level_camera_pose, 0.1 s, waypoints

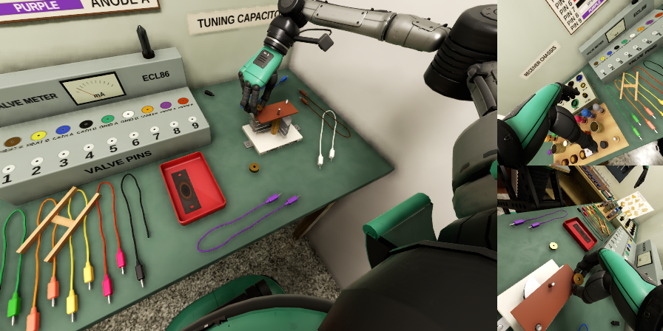R 51 358 446, 1 100 0, -69 1 -72, 19, tips 15 30 124, 24 64 125, 6 64 124, -10 41 58, -21 40 53. L -454 189 -25, 0 100 0, 46 0 -89, 96, tips 15 12 123, 21 -106 124, 4 -106 125, -13 -107 122, -28 -104 102. Base. Head -28 47. Camera 1260, 6 81 58, 100 -7 0
R513589361501600500431501428019t500500500i500500500m500500500r500500500l500500500 L387547244500600500546500411096t500500500i500500500m500500500r500500500l500500500 B500500500 E500500

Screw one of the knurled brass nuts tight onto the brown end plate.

R513589361500600500411500455004t502511497i499495499m500496499r500501499l501500500
